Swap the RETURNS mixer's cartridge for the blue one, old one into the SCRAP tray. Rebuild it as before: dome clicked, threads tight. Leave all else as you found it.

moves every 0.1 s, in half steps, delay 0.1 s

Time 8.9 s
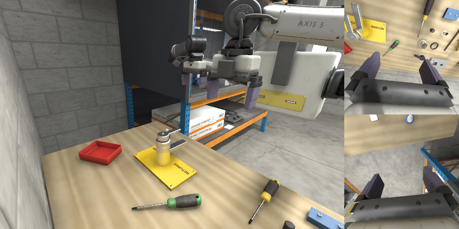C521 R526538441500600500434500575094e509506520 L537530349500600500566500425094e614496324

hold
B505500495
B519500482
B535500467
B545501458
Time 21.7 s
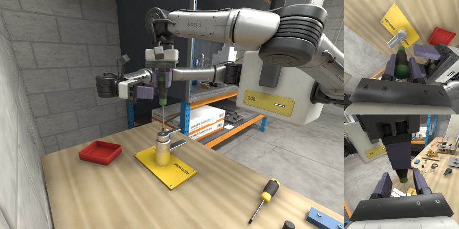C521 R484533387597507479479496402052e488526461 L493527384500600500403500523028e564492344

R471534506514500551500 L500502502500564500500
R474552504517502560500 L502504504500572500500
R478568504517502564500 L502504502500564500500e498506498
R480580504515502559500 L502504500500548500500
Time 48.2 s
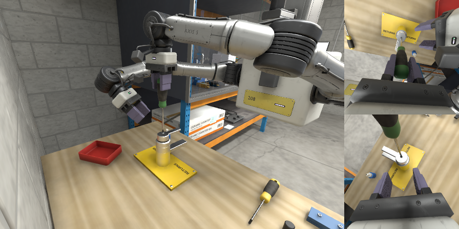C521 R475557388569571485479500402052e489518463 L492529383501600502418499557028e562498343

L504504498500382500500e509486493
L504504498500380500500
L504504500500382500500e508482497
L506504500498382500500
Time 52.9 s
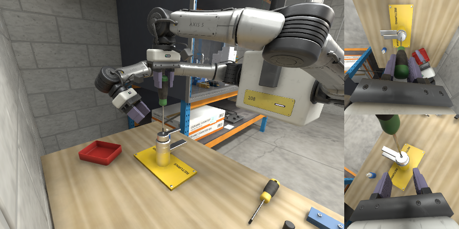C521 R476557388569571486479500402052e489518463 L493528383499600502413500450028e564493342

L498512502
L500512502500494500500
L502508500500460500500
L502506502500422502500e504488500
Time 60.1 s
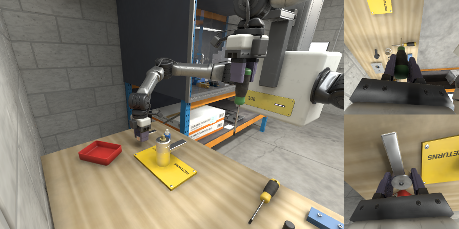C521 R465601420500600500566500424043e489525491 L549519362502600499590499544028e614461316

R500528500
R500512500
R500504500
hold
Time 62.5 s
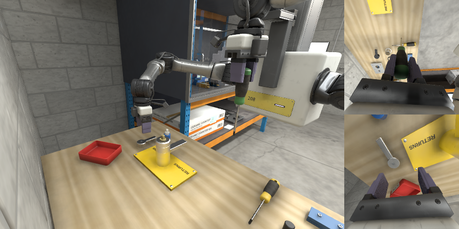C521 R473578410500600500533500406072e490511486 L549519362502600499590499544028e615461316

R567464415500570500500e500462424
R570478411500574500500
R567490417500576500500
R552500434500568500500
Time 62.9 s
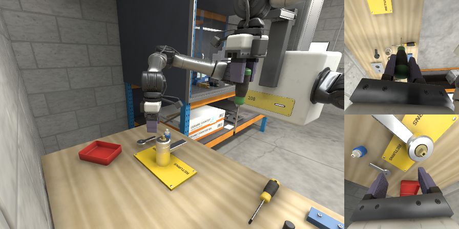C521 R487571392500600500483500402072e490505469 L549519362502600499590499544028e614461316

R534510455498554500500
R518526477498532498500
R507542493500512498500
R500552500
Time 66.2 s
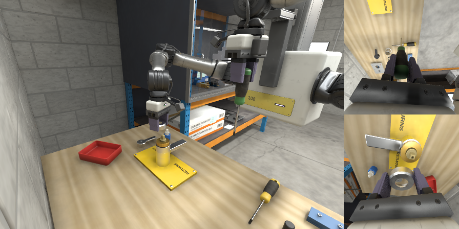C521 R486571401500600500452500412055e490505480 L549519362502600499590499544028e614461316

R450522614
R453532610
R453542610
R455556605
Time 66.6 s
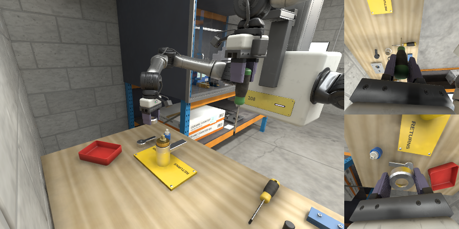C521 R476577425500600500452500412055e494510502 L549519362502600499590499544028e614461316

R458570597
R465584579e514536547
R473594562e508534527
R485588537e501534510
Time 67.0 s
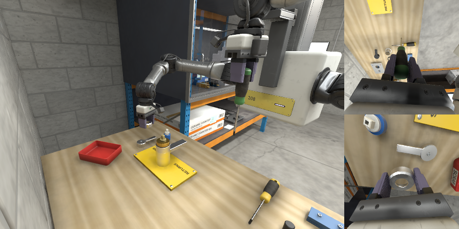C521 R468594442500600500452500412055e497518513 L549519362502600499590499544028e614461316

R493574517e496530498
R498552506e495524492
R498532500e497518494
R500514498
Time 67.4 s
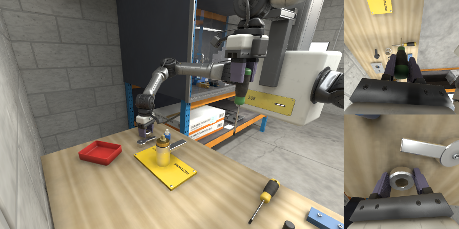C521 R467607445500600500452500412055e496524512 L549519362502600499590499544028e614461316

hold
hold
R500500500
R500500500500500500517
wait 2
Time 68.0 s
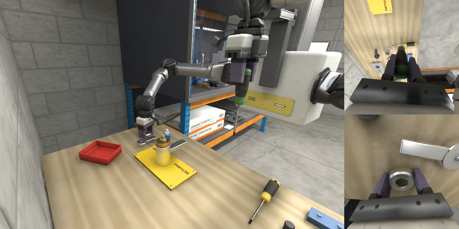C521 R467607444500600500452500412055e496524512 L549519362502600499590499544028e614461316

hold
hold
hold
hold
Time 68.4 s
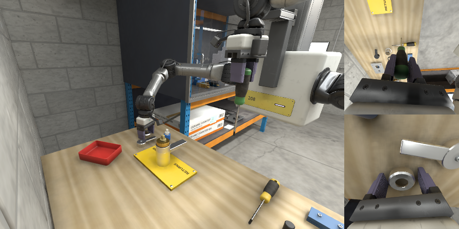C521 R467607444500600500452500412072e496524512 L549519362502600499590499544028e614461316

hold
R500478500500500500494
R500454500500502500500
R500436494500504500500
R505430486500508500500
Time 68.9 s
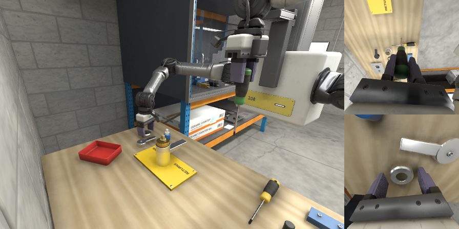C521 R468599444500600500451500413070e497521514 L549519362502600499590499544028e614461316

R515418465500514500500
R525412444500520500500e492460473
R533420420500522500500e484456451
R538436407500524500500e480460432
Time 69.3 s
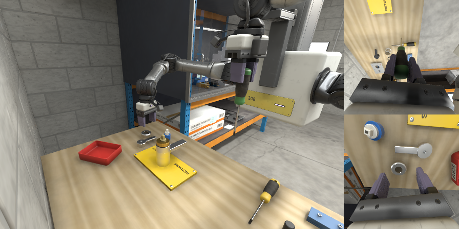C521 R472582433499600500440500420066e495514509 L549519362502600499590499544028e614461316

R543452399500526498500e479464420
R545462395500526498500
R545470391500526500500
R545478389500526500500
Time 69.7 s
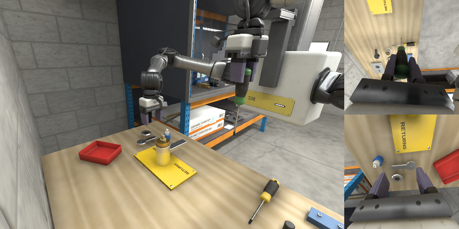C521 R481573412500600500426500433066e491507490 L549519362502600499590499544028e614461316

R547486390500528500500
R545494393500528500500
R540502407498528500500
R530510426498526500500e504498424
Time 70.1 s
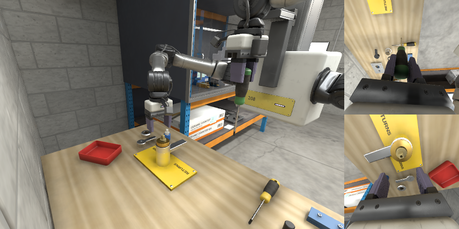C521 R491571390500600500414500449066e490505469 L549519362502600499590499544028e614461316

R518526457498518500500e504502452
R505540484e500514478
R500550502
R500546502
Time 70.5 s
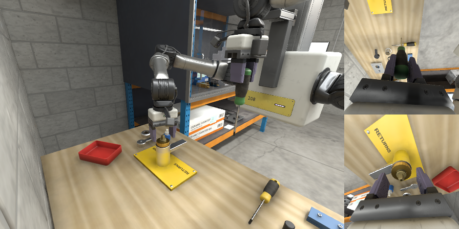C521 R493579384500600500410500456066e490508462 L549519362502600499590499544028e614461316

R500530500
hold
hold
hold
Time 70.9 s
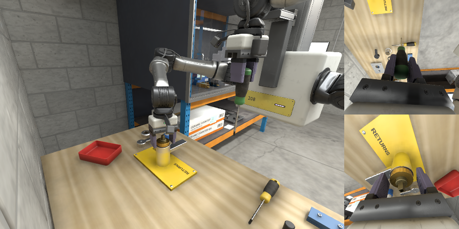C521 R493582384500600500410500456066e490510461 L549519362502600499590499544028e614461316

hold
R500500500500500500460
R500500500500500500460
R500500500500500500460
R500500500500500500460
R500500500500500500460
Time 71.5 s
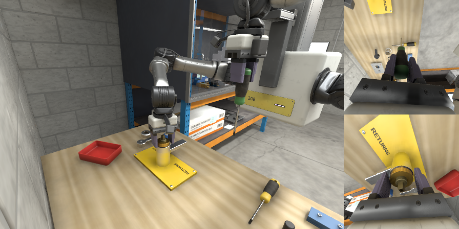C521 R493582384500600500410500456049e490510462 L549519362502600499590499544028e614461316

R498500500500500500490
R498500500500500500490
R498500500500500500490
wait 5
R500500500500462500500
R500500500500422500500
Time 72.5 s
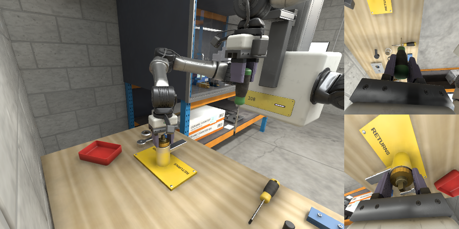C521 R493582384500600500411500454049e490510462 L549519362502600499590499544028e614461316

R500498500500396500500
R500498500500388500500
R500498500500386500500e498508502
R500498502500386500500
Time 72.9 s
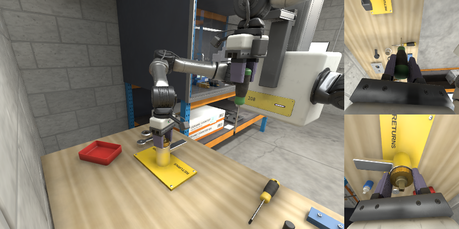C521 R493582384500600500466500406049e489513462 L549519362502600499590499544028e614461316

R500498502500384500500
R500498502500384500500e500502502
R498498502500382500500
R498498502500382500500
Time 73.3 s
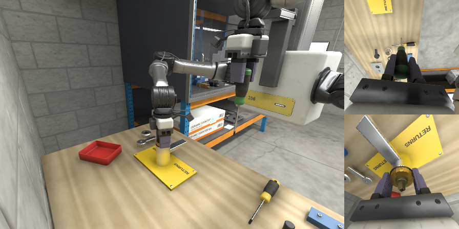C521 R493582384500600500547500412049e489514463 L549519362502600499590499544028e614461316

R498498502500384500500
R498498502500384500500
R498498502500384500500e500502502
R498498500500384500500
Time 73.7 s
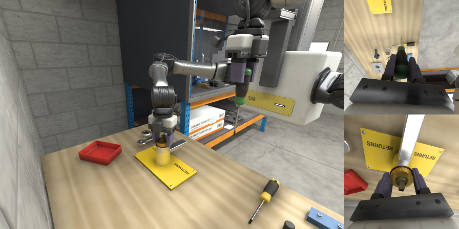C521 R493582384500600500597500476049e489516463 L549519362502600499590499544028e614461316

R498498500500384500500
R498498500500384500500
R498498500500384500500e500500502
R498498500500384500500
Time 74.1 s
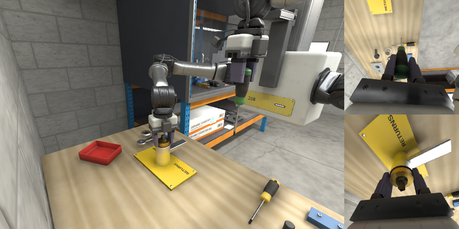C521 R493582384500600500583500556049e489517464 L549519362502600499590499544028e614461316

R498498500500384500500
R498498500500384500500
R498498500500382500500
R498498500500384500500e500500500
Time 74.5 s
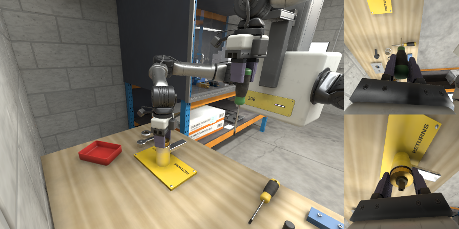C521 R493582384500600500514500599049e489519464 L549519362502600499590499544028e614461316

R498498498500384500500
R498498498500384500500
R498498498500382500500
R500498500500384500500e500502502
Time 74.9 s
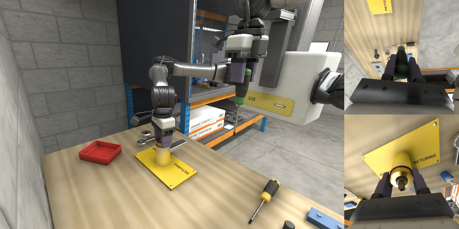C521 R493582384500600500435500576049e488520464 L549519362502600499590499544028e614461316

R500498500500392500500
R500498500500406500500
R500498500500442500500
hold
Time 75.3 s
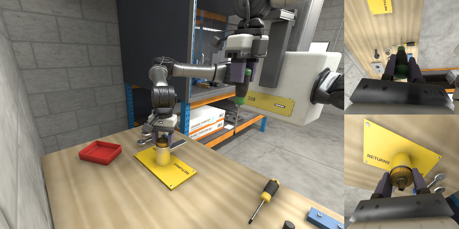C521 R493582384500600500401500514049e488520464 L549519362502600499590499544028e615461316

hold
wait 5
R500498500500500500510
R500498500500500500509
hold
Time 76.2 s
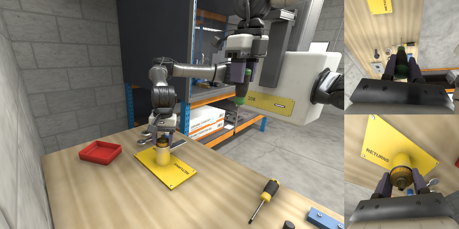C521 R493582384500600500401500511052e488520464 L549519362502600499590499544028e615461316

R500498500
hold
hold
R500500500500520500500
R500500502500558500500
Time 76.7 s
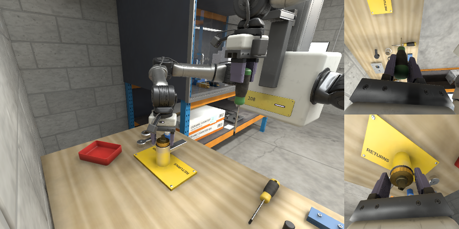C521 R493582384500600500401500516058e488520464 L549519362502600499590499544028e615461316

R500500502500590500500e500494500
R500500500500608500500
R498500498500614500500
R500502500500618500500e502490498
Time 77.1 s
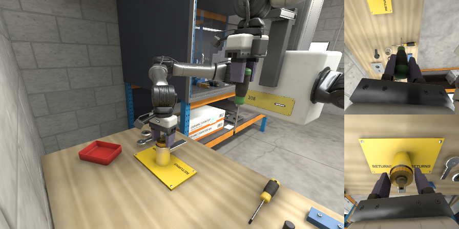C521 R493582384500600500436500577058e488519464 L549519362502600499590499544028e614460316

R500500502500618500500
R500498500500618500500
R500498500500618500500
R500500500500618500500
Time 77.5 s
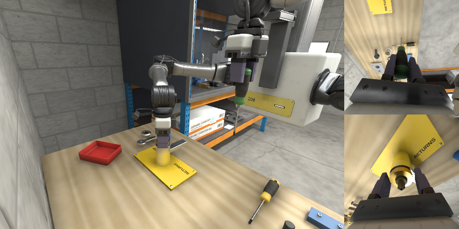C521 R493582384500600500516500599058e489518464 L549519362502600499590499544028e615461316

R500500500500618500500e500492500
R500500500500618500500
R500500500500618500500
R500502500500616500500
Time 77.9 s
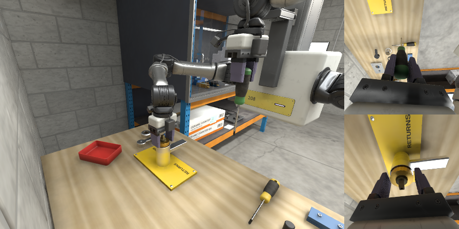C521 R493582384500600500585500553058e489517464 L549519362502600499590499544028e614460316

R500500500500618502500e502486496
R500498500500618502500
R500498500500618500500
R500500500498618500500
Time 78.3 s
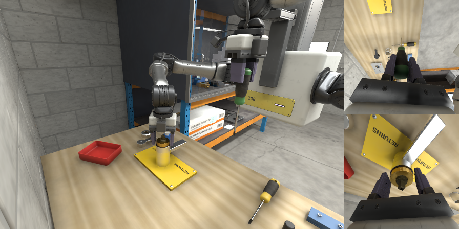C521 R493582384500600500596500470058e489515463 L549519362502600499590499544028e614461316

R500500500500618500500
R500500500500618500500e502486496
R500500498500612500500
R500500498500604500500
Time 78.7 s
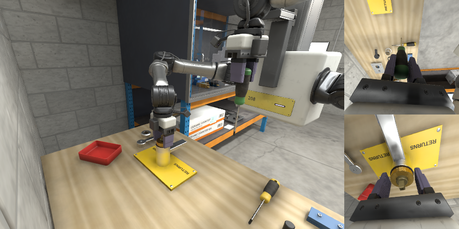C521 R493582384500600500542500409058e489513463 L549519362502600499590499544028e614461316

R500500500500578500500
R500500500500538500500
R500500502500510500500
hold
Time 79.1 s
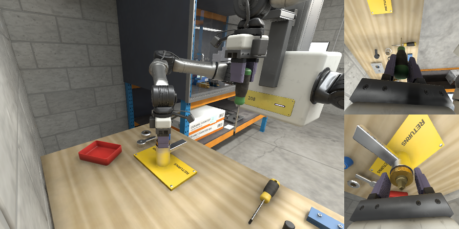C521 R493582384500600500508500400058e489513463 L549519362502600499590499544028e614461316

R500500500
hold
hold
R500502498
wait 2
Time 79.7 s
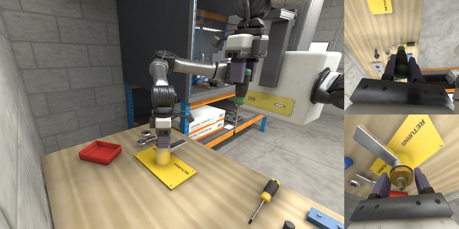C521 R493582384500600500508500400058e489513462 L549519362502600499590499544028e614461316

hold
R500500500500500500460
R500500500500500500460
R500500500500500500460
R500500500500500500460
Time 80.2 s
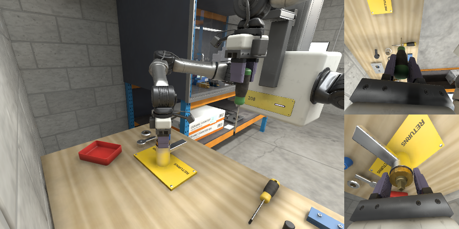C521 R493582384500600500508500400050e489513462 L549519362502600499590499544028e614461316

R500500500500500500490
R500500500500500500490
R500500500500500500490
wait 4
R500500500500462500500
R500500500500422500500
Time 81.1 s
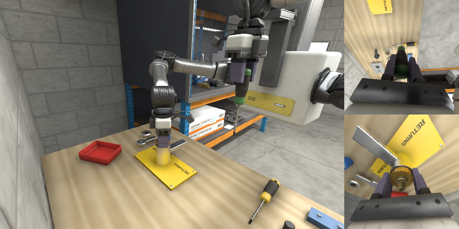C521 R493582384500600500518500402049e489513463 L549519362502600499590499544028e614461316

R500500500500396500500
R500500500500388500500e500502502
R498500500500384500500
R498500500500382500500
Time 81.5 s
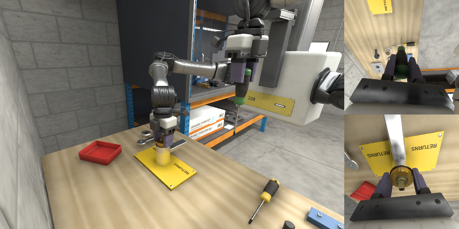C521 R493582384500600500582500443049e489514463 L549519362502600499590499544028e614461316

R498500500500382500500
R498500500500382500500
R498500500500382500500e500500500
R498500500500382500500
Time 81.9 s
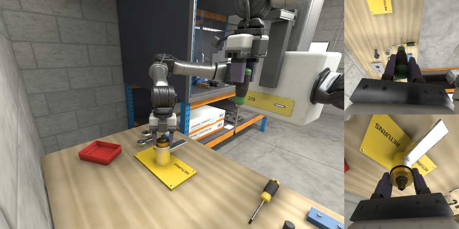C521 R493582384500600500597500524049e489516463 L549519362502600499590499544028e615461316

R498500500500382500500
R498500500500382500500
R498500500500382500500
R498500500500382500500
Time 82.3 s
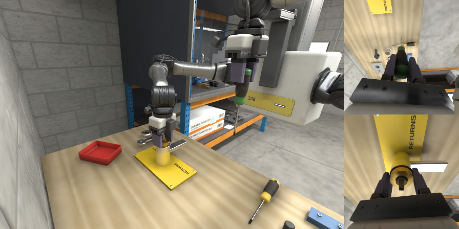C521 R493582384500600500546500589049e489518464 L549519362502600499590499544028e614461316

R498500498500382500500e500500500
R498500498500382500500
R498500498500382500500
R498500498500382500500
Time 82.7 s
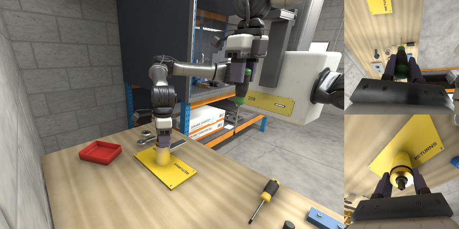C521 R493582384500600500463500593049e489519464 L549519362502600499590499544028e614461316

R498500498500380500500
R498500498500382500500e500500498
R498500498500390500500
R498500498500404500500
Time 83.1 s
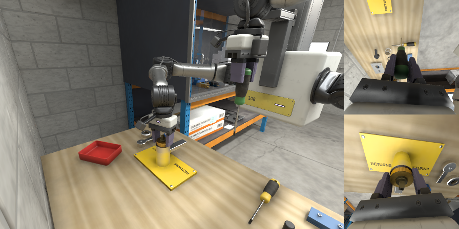C521 R493582384500600500406500535049e488519464 L549519362502600499590499544028e614461316

R498500498500442500500
hold
hold
R498500498500500500500
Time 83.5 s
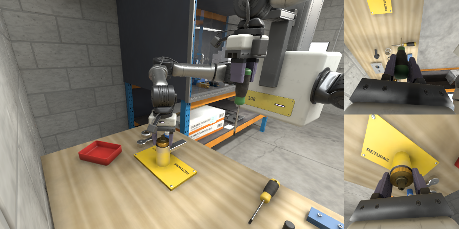C521 R493582384500600500400500510049e488520464 L549519362502600499590499544028e614461316

hold
R498500498500500500510
R498500498500500500509
hold
R500500498500502500500
R502500500500508500500
